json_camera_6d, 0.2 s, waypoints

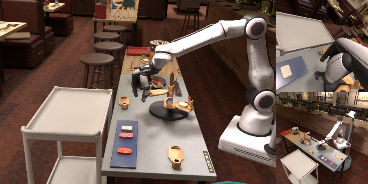R 9 20 1573, -6 92 40, -58 -36 73, 25, tips 22 34 177, 22 99 178, 9 62 106, -14 57 94, -31 55 85. Base. Camera 789, 5 -92 -39
{"arm": {"position": [0.009, 0.020, 1.573], "rotation": [-0.814, 0.185, -0.551, -0.578, -0.358, 0.734], "gripper": 0.025, "thumb": [0.022, 0.034, 0.177], "index": [0.022, 0.099, 0.178], "middle": [0.009, 0.062, 0.106], "ring": [-0.014, 0.057, 0.094], "little": [-0.031, 0.055, 0.085]}, "base": [0.000, 0.000, 0.000]}

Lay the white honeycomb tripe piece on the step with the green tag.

{"arm": {"position": [-0.010, 0.051, 1.562], "rotation": [-0.895, 0.131, -0.427, -0.443, -0.383, 0.810], "gripper": 0.025, "thumb": [0.022, 0.034, 0.177], "index": [0.021, 0.099, 0.178], "middle": [0.009, 0.062, 0.106], "ring": [-0.014, 0.057, 0.093], "little": [-0.030, 0.056, 0.084]}, "base": [0.000, 0.000, 0.000]}
